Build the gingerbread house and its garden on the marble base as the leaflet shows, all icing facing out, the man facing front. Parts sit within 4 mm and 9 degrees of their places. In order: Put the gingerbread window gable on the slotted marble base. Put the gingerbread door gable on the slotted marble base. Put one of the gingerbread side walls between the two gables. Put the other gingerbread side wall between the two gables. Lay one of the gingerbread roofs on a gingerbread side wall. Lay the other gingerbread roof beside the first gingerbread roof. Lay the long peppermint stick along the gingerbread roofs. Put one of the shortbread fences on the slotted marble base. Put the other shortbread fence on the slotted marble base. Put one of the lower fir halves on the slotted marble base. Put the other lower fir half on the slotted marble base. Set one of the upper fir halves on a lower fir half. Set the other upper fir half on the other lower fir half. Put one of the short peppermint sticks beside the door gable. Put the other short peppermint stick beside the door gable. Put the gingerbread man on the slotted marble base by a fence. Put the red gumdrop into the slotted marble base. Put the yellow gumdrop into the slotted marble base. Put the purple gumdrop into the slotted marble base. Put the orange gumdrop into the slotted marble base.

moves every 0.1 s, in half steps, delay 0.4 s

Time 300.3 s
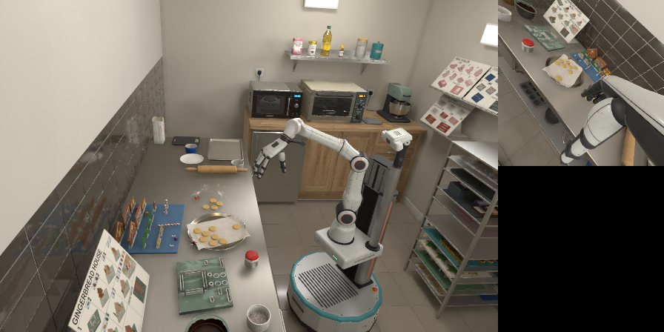C527 R545720659500600500411500454136t521485675i530648677m506649678r482650673l460647646e666697664

hold
R500496500
R500492500e500492500
R502484501e502482501
R502474501e502474501
R502466501e500468500
R500460500e500462500
R500454500e498458499
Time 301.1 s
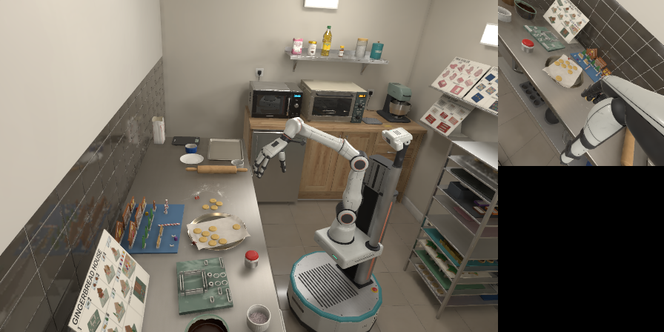C527 R545719659500600500411500454136t521485675i530648677m506649678r482650673l460647646e666695664

R500448500e496456500
R502452501e497458501
R502454501e500458500
R502458501e500458500
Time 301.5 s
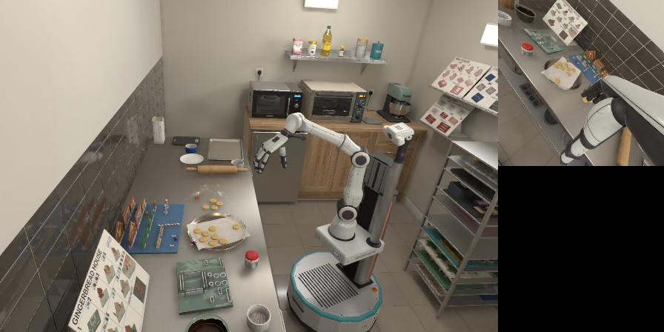C527 R545711659500600500411500454136t521485675i530648677m506649678r482650673l460647646e666689664

R500458500e500458500
R500458500e500458500
R502458501e500458500
R502456501e500458500
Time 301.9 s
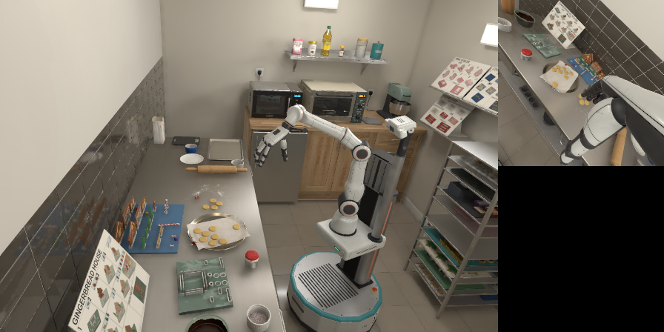C527 R545701659500600500411500454136t521485675i530648677m506649678r482650673l460647646e665680664

R502458501e500458500
R500456500e500458500
R500458500e500458500
R501458498e500460500
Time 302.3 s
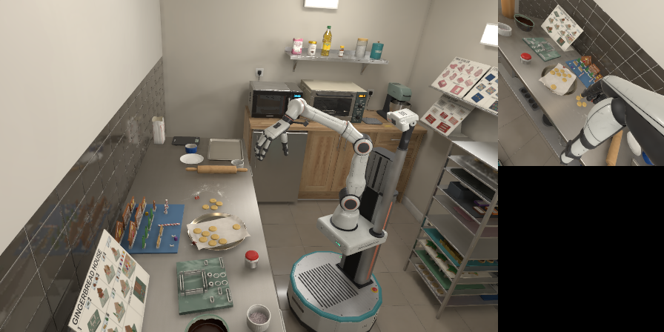C527 R545692659500600500411500454136t521485675i530648677m506649678r482650673l460647646e665671664

R503458499e500458500
R502460501e502458501
R502458501e500458500
R500458500e500458500
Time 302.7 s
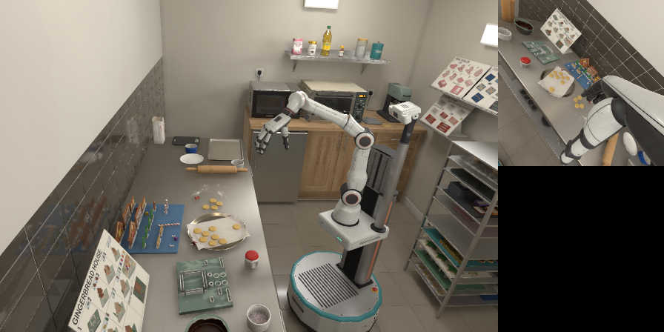C527 R545682659500600500411500454136t521485675i530648677m506649678r482650673l460647646e665661664

R500458500e500460500
R502456501e500458500
R502456501e500458500
R502458501e500458500
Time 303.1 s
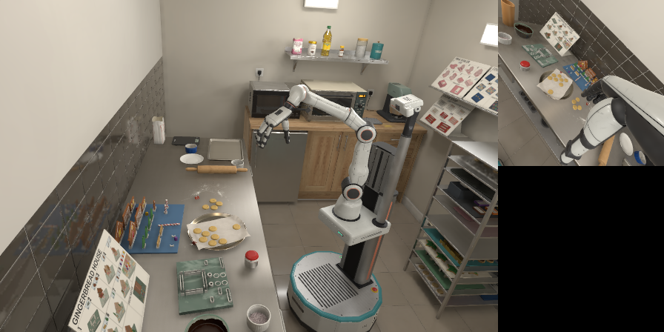C527 R545673659500600500411500454136t521485675i530648677m506649678r482650673l460647646e665652664

R500460500e500460500
R500460500e500460500
R502460501e500460500
R502460501e502460501
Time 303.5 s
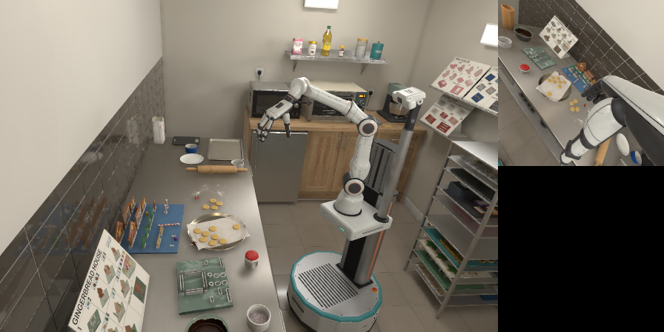C527 R545664659500600500411500454136t521485675i530648677m506649678r482650673l460647646e665643664

R502460501e500460500
R500458500e500460500
R500460500e500460500
R502464501e503460499
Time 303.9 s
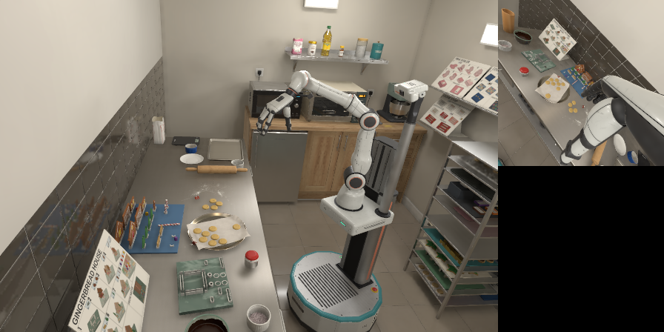C527 R545654659500600500411500454136t521485675i530648677m506649678r482650673l460647646e665632664

R502470501e507458499
R502480501e504470500
R500488500e502486501
hold
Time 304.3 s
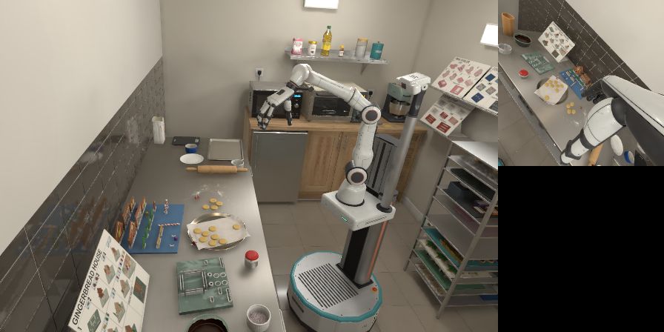C527 R545647659500600500411500454136t521485675i530648677m506649678r482650673l460647646e665626664

hold
hold
hold
B502502499
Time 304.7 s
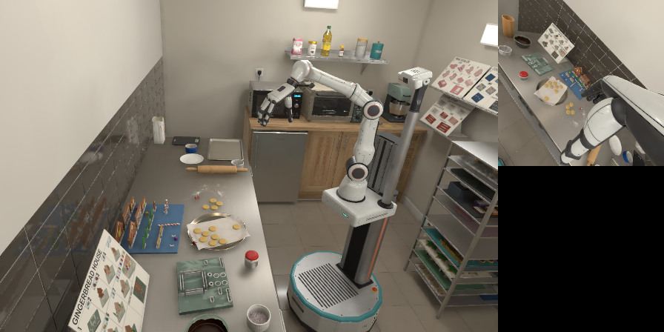C527 R545643659500600500411500454136t521485675i530648677m506649678r482650673l460647646e666619664

B507506496
R501498498 B514511493
B521516490
B526521486
B532525483
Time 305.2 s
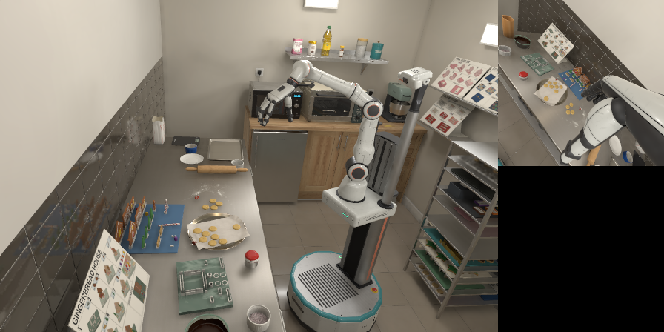C527 R545643659500600500411500454136t521484675i530648677m506649678r482650673l460647646e666619664

B538530480
B542533478
B546536476
B550538475
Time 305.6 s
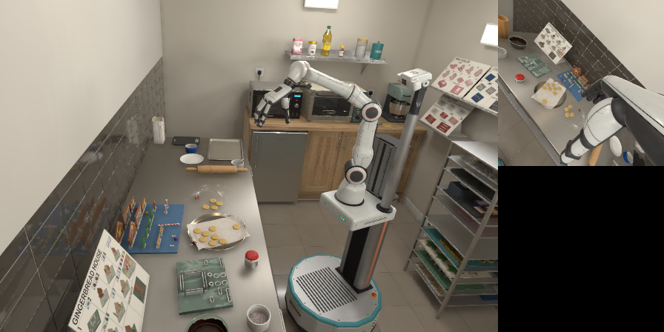C527 R539643651500600500409500458136t521484675i530648677m506649678r482650673l460647646e659619651

B552540473
B553541472
B556544471
B555543472
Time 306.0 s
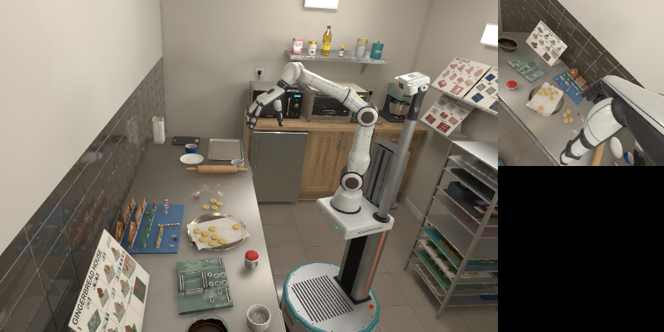C527 R528643640500600500407500463136t521484675i530648677m506649678r482650673l460647646e651619635

B555543471
B553541472
B552540473
B548537476
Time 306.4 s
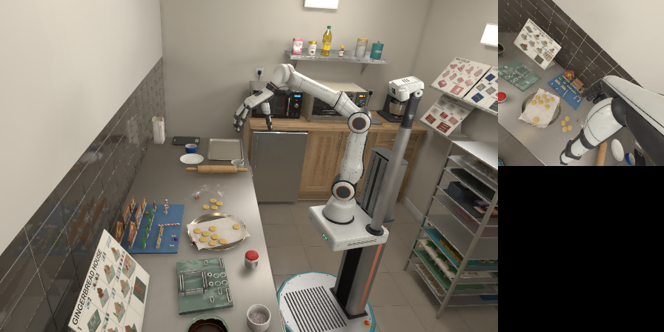C527 R513643626500600500404500471136t521484675i530648677m506649678r482650673l460647646e635619611

B546535476
B540532479
B536528481
B530523484
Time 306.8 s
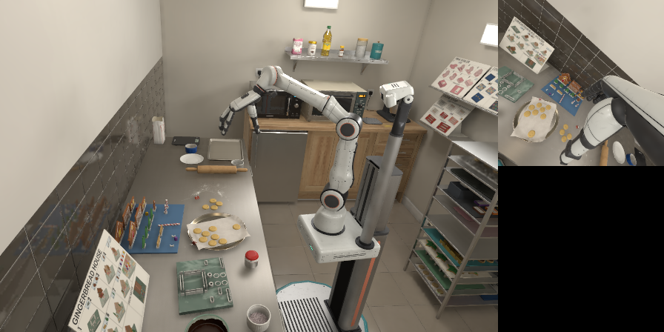C527 R495643612500600501402500481136t521484675i530648677m506649678r482650673l460647646e613619583

B524519487
B518515491
B512510494
hold
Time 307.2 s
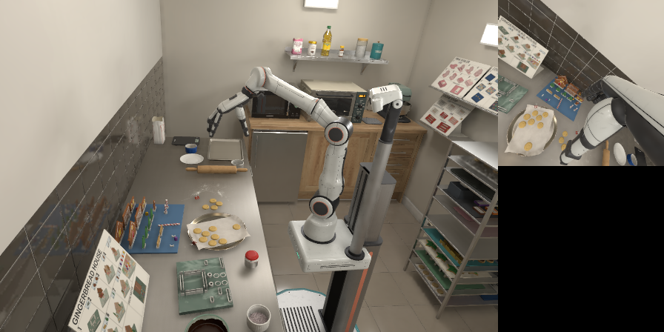C527 R485643605500600501401500486136t521484675i530648677m506649678r482650673l460647646e602619571

hold
hold
hold
hold
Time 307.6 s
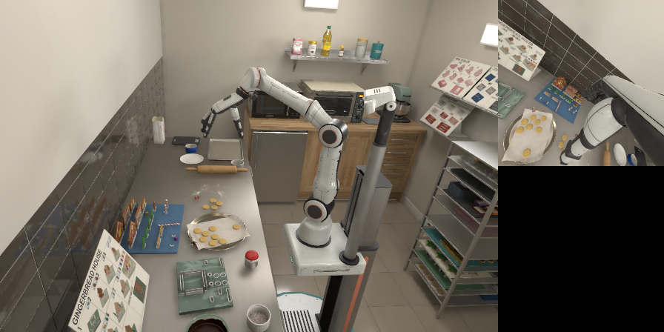C527 R479643601500600501401500488136t521484675i530648677m506649678r482650673l460647646e594619564

hold
Ri501500500r500493501l500499500
Ri502500500m501500500r500461498l502479508
Ri503500500m503500500r502416467l507436502
Rr503418431l510412468
Rm502500500r503453427l507434435
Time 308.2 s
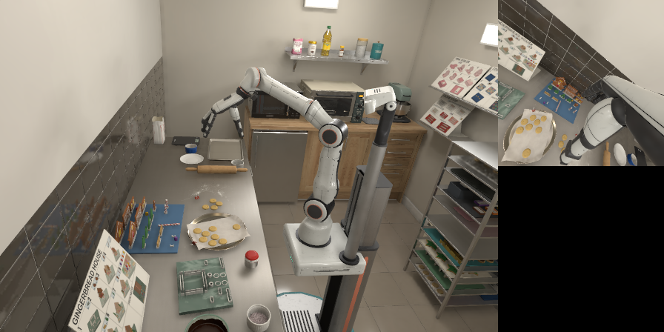C527 R480643602500600500401500488136t521484675i530648677m506649678r482650673l460647646e594619564

Ri501500500r502489460l503474440
Rl500500469
Rr500500497l501500495
R494504498t500504501i500493501m500496500r500501494l501500497
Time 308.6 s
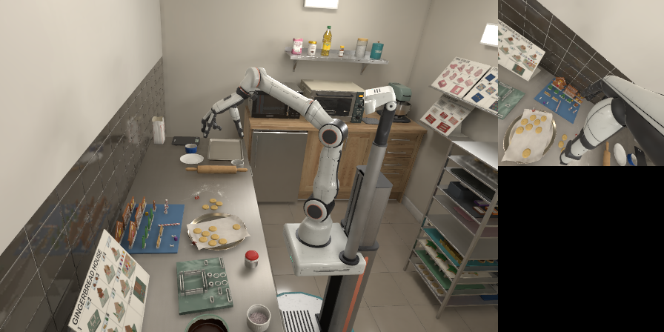C527 R480643602500600500401500488136t521484675i533648677m508649678r484567640l467581647e594619564

R478518491502500501500t500510501i500487501m500490500
R455536482504500501500t500511501i500486500m500488500l500501497
R436554472507500503500t500513500i500489500m500488500
R423562467507500503500t500512500i500489500m500488500
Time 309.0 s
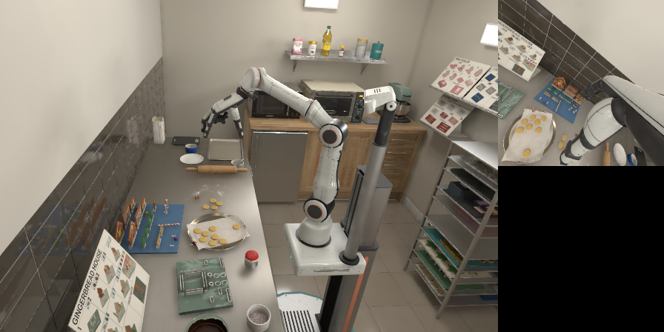C527 R479643602500600501401500488136t521484675i534648677m509649678r486556598l470554588e594619564

R419564465509500506500t500513500i500487500m500488500
R418566467509498506500t500513500i500488500m500488500
R421566466509498506500t500512500i500488500m500488500
R419566465509500506500t500511500i500488500m500488500
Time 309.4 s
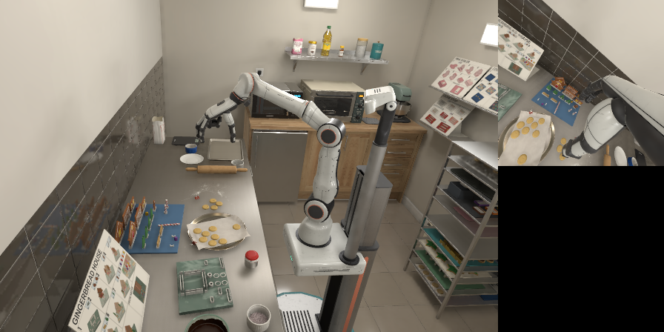C527 R471650599500600503401500488116t522497677i533632678m509637678r486557594l470555585e592619565

R419566465510500508500t500510500i500488500m500488500
R421564466510498508500t500510500i500488500m500488500
R423566465508498507500t500509500i500488500m500488500
R422566464510500508500t500509500i500488500m500488500
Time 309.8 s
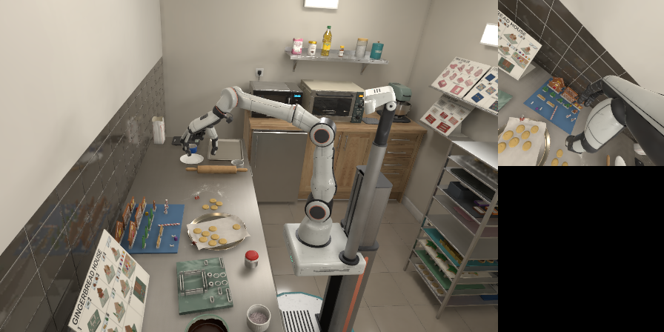C527 R453664592498600510401500487085t522513677i533617678m509621678r486557594l470555585e583620567

R421566466510500508500t500509500i500488500m500488500
R422564464510498508500t500510500i500489500m500488500
R422566464510498508500t500510500i500494500m500489500
R422566464510500508500t500510500i500497500m500495500
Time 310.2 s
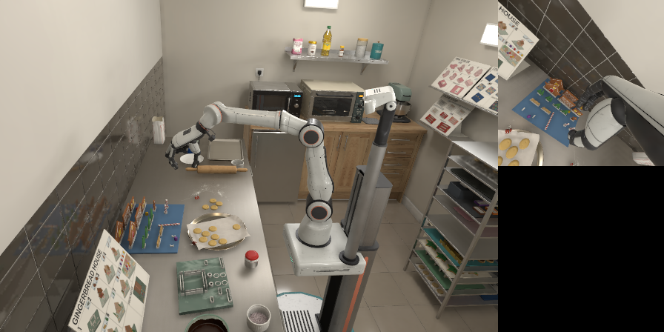C527 R432681584496598517401498487054t522526677i533600678m509604678r486557594l470555585e568623567

R422564464510500508500t500500499i500498500
R422566464512498509500t500507498i500495498m500495498r500501498l500500498
R421566466512498507500t500503500i500499500m500498500r500501500l501500500
R423564467512498507500t500503501i500501500r500500501
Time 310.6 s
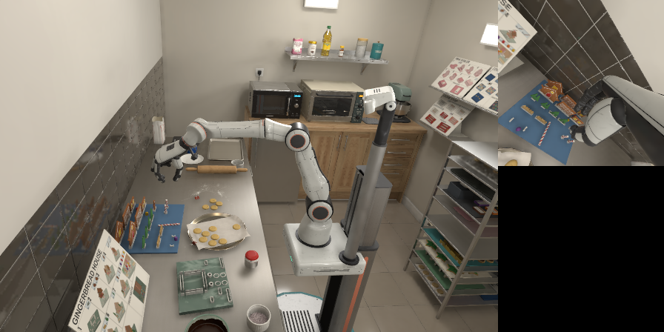C527 R415695576492597524401496486029t522538677i533588678m509589678r486557594l470555585e553629565

R423564467512498509500t500501501
R421564466512500509500t500503499i500499499m500499499r500499500
R421564466512500509500t501511497i499495499m500495498r500500496l500501497
R422564469512498509500t500501500i500501500m500501500r499500500l500501500
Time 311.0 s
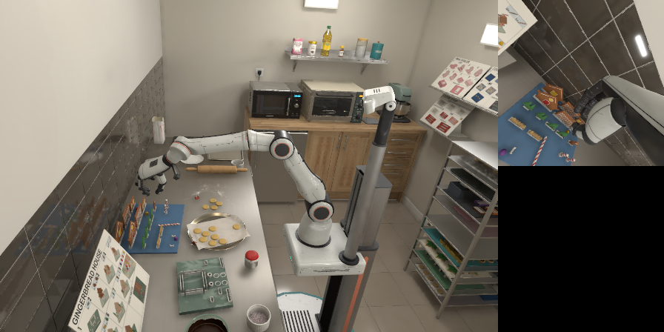C527 R399708570490594531401494485020t522543675i533584677m509586677r486557593l470555584e541637562

R429558472512498509500r500500501l500500501
R436550477512498509500r500500502
R446544478510498508500
R453536483508498507500
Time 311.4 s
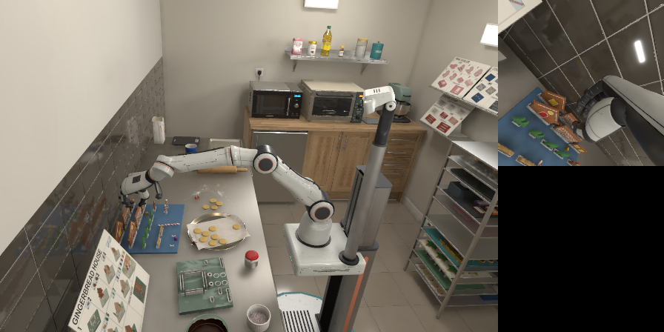C527 R381722563487591539401492485016t522547675i533585677m509585677r486557593l470555584e525653557

R470522490506498507500
hold
R498498499
hold
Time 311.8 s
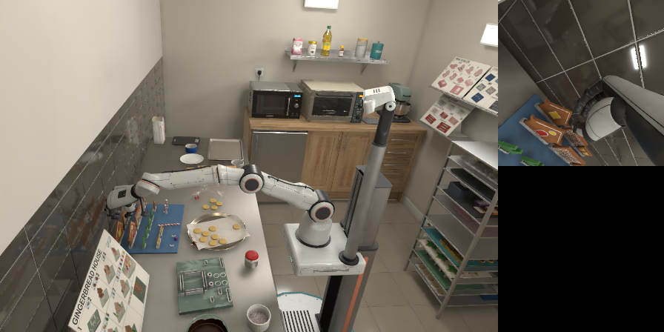C527 R367734557483587546402490483020t522546676i533587678m509587678r486557594l470555585e512675552

hold
hold
hold
R503496503
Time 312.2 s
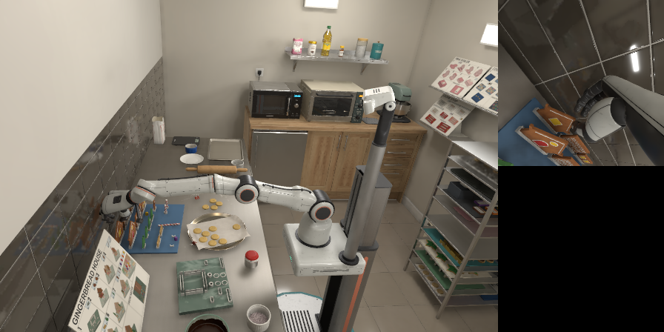C527 R363737556481586548402488482020t522546676i533587678m509587678r486557594l470555585e509685551

R507494505
hold
hold
hold
hold
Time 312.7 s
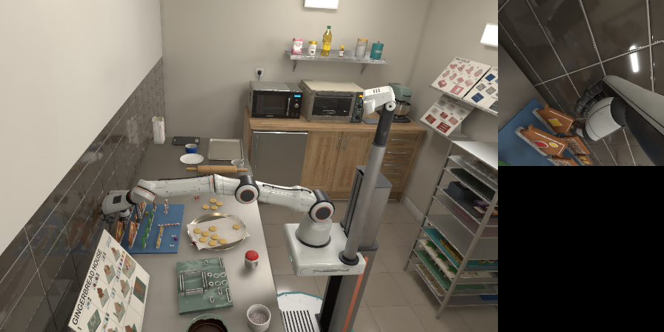C527 R362737556481586548402488482020t522546676i533587678m509587678r486557594l470555585e509685551

R502510505500502500500
R500526511499504502500
R499544508
R500550504
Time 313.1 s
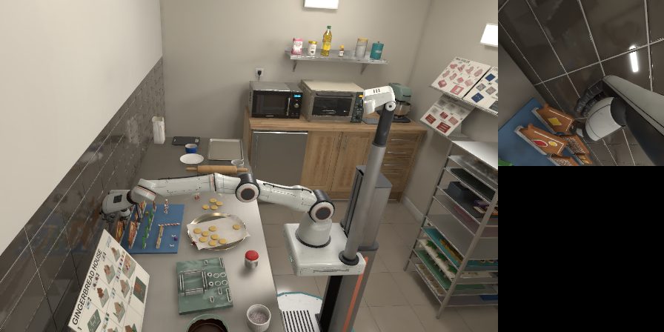C527 R363737556481586548402488482020t522546676i533587678m509587678r486557594l470555585e510683551

R504544501
R504530501
R504512501
hold
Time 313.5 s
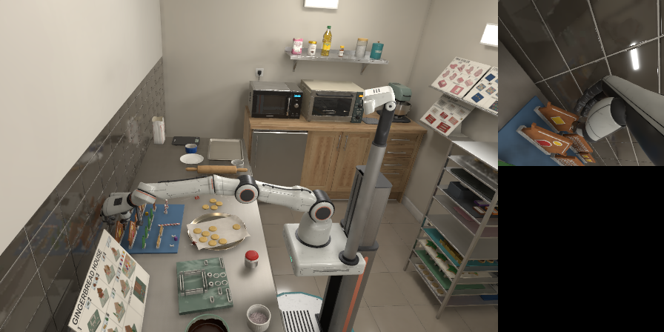C527 R362743557481586548402487484020t522546676i533587678m509587678r486557594l470555585e509685551

R502498501
Rt500502500i500499500m500498500
Rt500504500i500496500m500495500
hold
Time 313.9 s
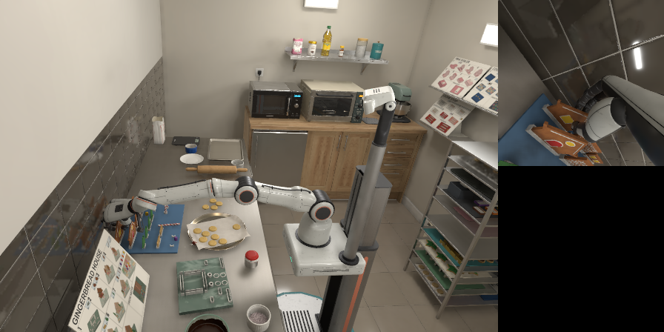C527 R362750558481586548402487484020t522546676i533587678m509587678r486557594l470555585e509686551

Rt500504500i500496500m500495500
Rt500503500i500496500m500495500
Rt499503500i500496500m500495500
Rt499503500i500496500m500495500
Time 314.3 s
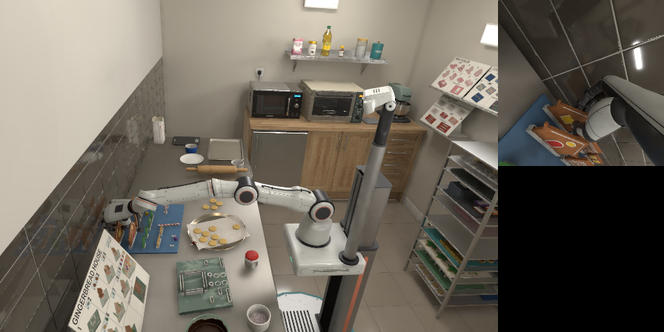C527 R362750557481586548402487484015t522548676i534585678m509584678r486557594l470555585e509687551

Rt500503500i500496500m500495500
Rt500499500i500496500m501500500
Ri500496500
Rt500502499i500500499m500498499
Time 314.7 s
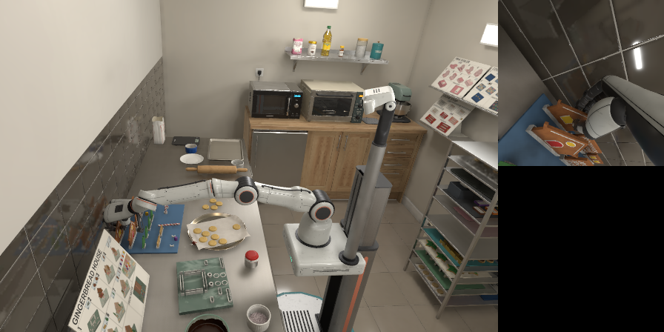C527 R362750557481586548402487484007t522551676i534581678m509579678r486557594l470555585e509687551

Rt500507498i499499499m499496498r500500498l500500498
Rt501511497i499498499m499494498r500500496l501500496
Rt501511497i499496499r500500496
R504494501r500500496l501501496
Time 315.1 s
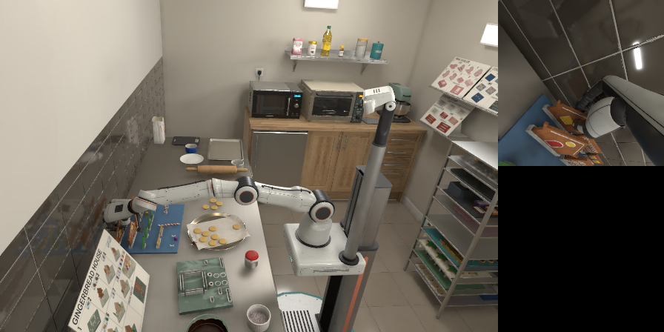C527 R362750557481586548402487484005t521551677i534577678m509577678r486557594l470555585e509687551

R504476501r500500496l501501496
R504456500r500500496
R506438491m500495498r500501496l500501497
R512430481501498498500r500501496l500501497
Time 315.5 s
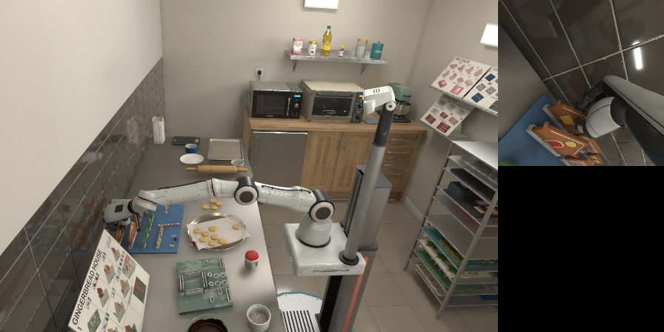C527 R362750557481586548402487484002t521553676i533577678m509576678r486557590l470556582e509687551

R518422466501496498500
R525422454501496498500r499501496l500501497
R540430447499496497500
R555442442499496497500
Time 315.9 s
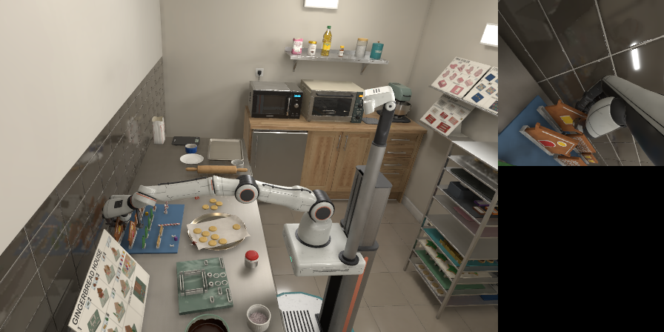C527 R363742557481586548402487483002t521553676i533577678m509576678r486557586l470557577e510684551

R568462449r500502498l500501498
R575482457501498498500
R585494461
R592498457r499502499
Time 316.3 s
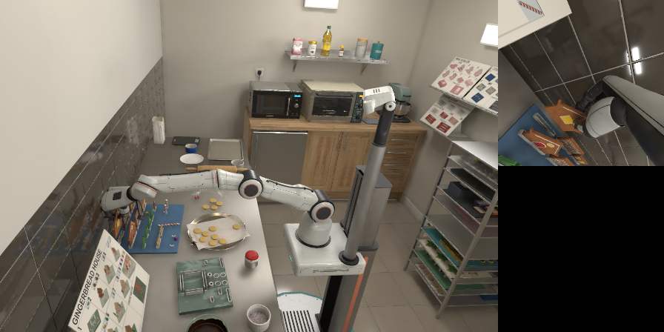C527 R369725546480586547403488480002t521553676i533577678m509576678r486558581l469558574e517668547

R598504460500500496500
R599510462
R601512463
R601516463
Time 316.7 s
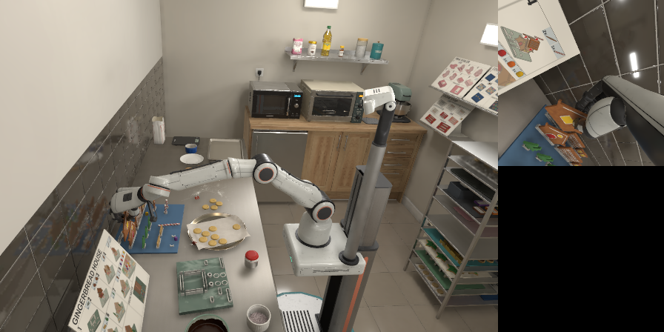C527 R386721535479586547403488478002t521553676i533577678m509576678r486560579l469559572e531649545

R600518465
R600518467501500496500
R598520466
R600522465
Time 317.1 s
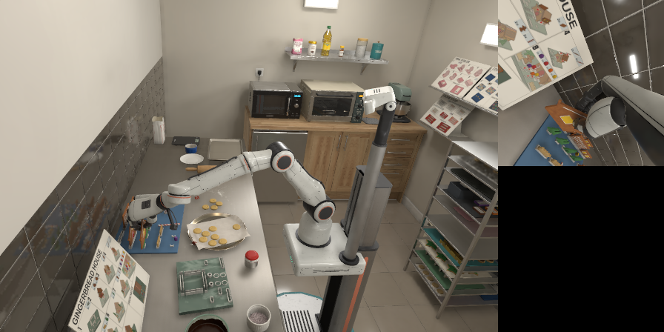C527 R404723527479586547403489477002t521553676i533577678m509576678r485561579l469559572e542639544

R600524465500500496500
R600524465
R598524464
R597528463500498496500
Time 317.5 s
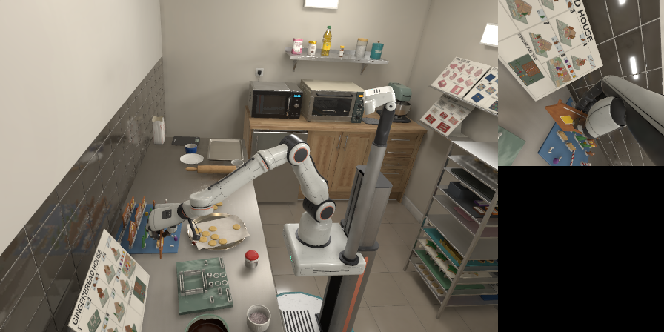C527 R426727519478586547403489476002t521553676i533577678m509576678r485561579l469559572e555631544

R594530464
R594534464501498496500
R585534465502496494500t500509498m499494497
R565530472
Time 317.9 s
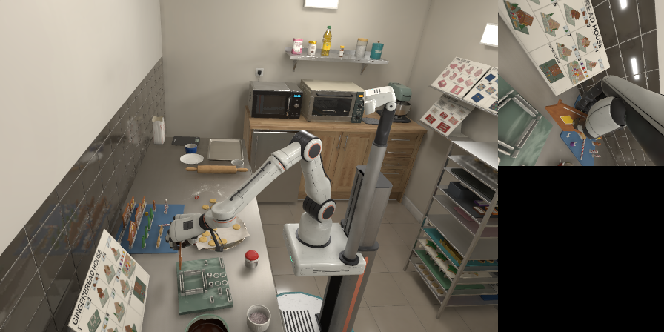C527 R447733511478586547404489476002t521553676i533577678m509576678r485561579l469559572e566626544

R539520483500498496500
R517510494
hold
hold
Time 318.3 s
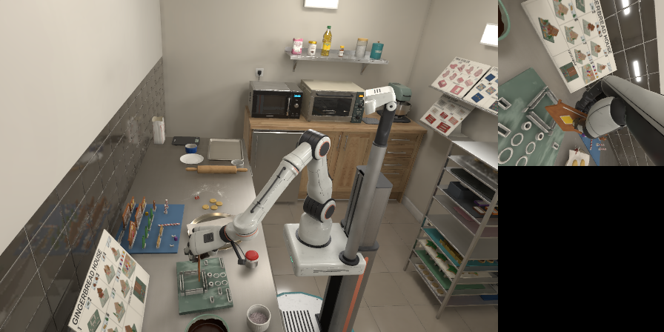C527 R469740502478586547404491472002t521553676i533577678m509575678r485561579l469559572e573624543

hold
hold
R499498502
R499500502
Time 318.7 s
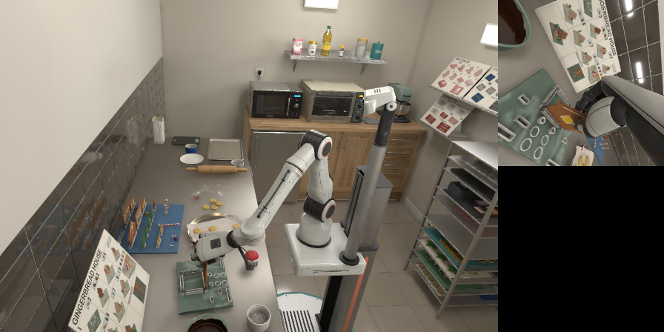C527 R472742500479586547404492472002t521553677i533577678m509575678r485561579l469559572e574624543

hold
hold
hold
R499500502499498497500
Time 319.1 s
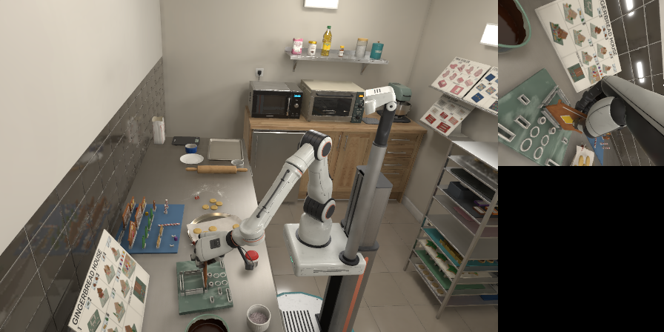C527 R472742500479586546404492472002t521553677i533577678m509575678r485561579l469559572e573624542

R497500501500496496500
R496502499500494494500
R498504499500494494500
R499508502
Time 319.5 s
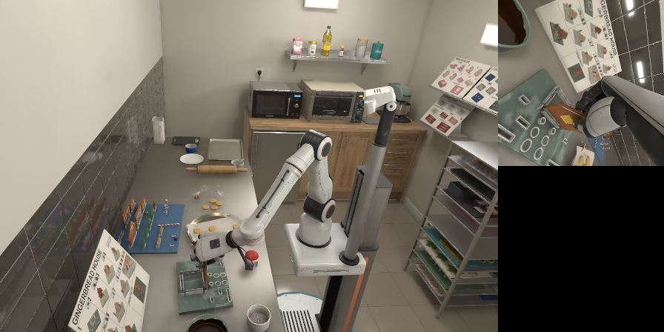C527 R472743500479586546404493472002t521553677i533577678m509575678r485561579l469559572e573624542

R501512503
R501518503
R501520503
R501512503
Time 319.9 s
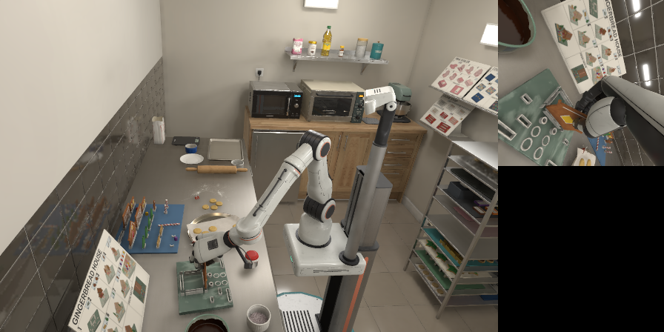C527 R471744499481587546405497468002t521553677i533577678m509575678r485561579l469559572e572625542

R504504501
hold
hold
Rt499507498i500498499m500496498
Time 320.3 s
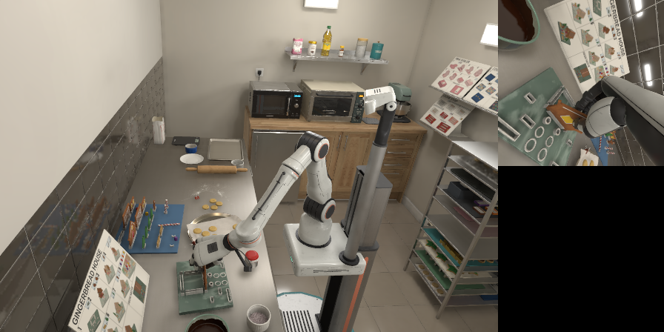C527 R471748499482587546405497468002t521553677i533577678m509575678r485561579l469559572e571626541

Rt500502499i500499499m500499499
Rt500499500i500501500m500501500
Rt500499500i500501500m500501500
Rt500498500i500502500m500502500
Rt500498500i500503500m500503500
Rt500494500i500506500m500507500r500499502l500499502
Rt500496500i500506500m500508500
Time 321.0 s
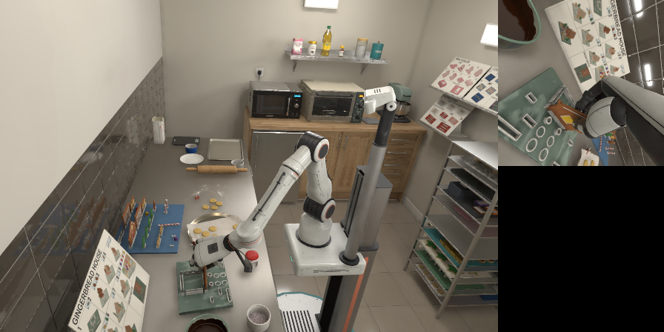C527 R471748499481587546405497468004t521552677i534578678m509576678r485561579l469559572e571626540

Rt500498500r500497509l500499506
Rr500498506l502497509
Rr501496507
Rr501498505l501500504
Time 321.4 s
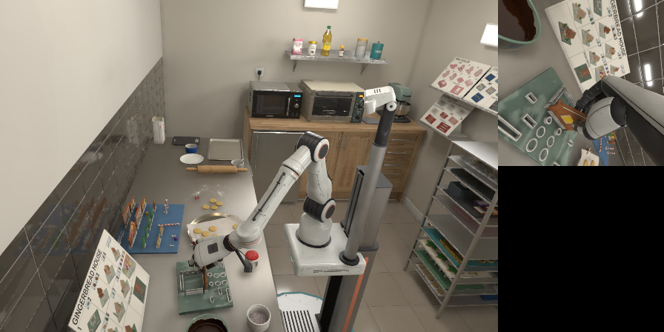C527 R471748499481587546405497468015t521547677i534583678m509583678r486560581l468559573e571626540

R503494503t500498500i500503501m500503500l500500503
R503478503t500494500i500506501m500506500
R503460503r499501502
R501444503i500504500l501499501
